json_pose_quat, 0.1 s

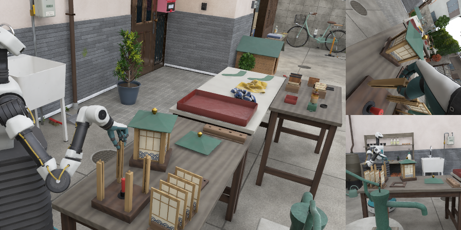R 459 -298 996, 21 -27 -94, 82 57 2, 18, tips 15 30 124, 24 64 125, 6 63 126, -10 38 59, -21 40 54. Base. Camera -75 -1528 1758, 51 76 -40, 85 -52 8
{"arm": {"position": [0.459, -0.298, 0.996], "rotation": [0.157, 0.457, 0.872, -0.072], "gripper": 0.018, "thumb": [0.015, 0.030, 0.124], "index": [0.024, 0.064, 0.125], "middle": [0.006, 0.063, 0.126], "ring": [-0.010, 0.038, 0.059], "little": [-0.021, 0.040, 0.054]}, "base": [0.000, 0.000, 0.000]}

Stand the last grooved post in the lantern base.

{"arm": {"position": [0.458, -0.297, 0.991], "gripper": 0.004, "thumb": [0.016, 0.047, 0.119], "index": [0.023, 0.056, 0.123], "middle": [0.006, 0.054, 0.122], "ring": [-0.010, 0.038, 0.060]}}
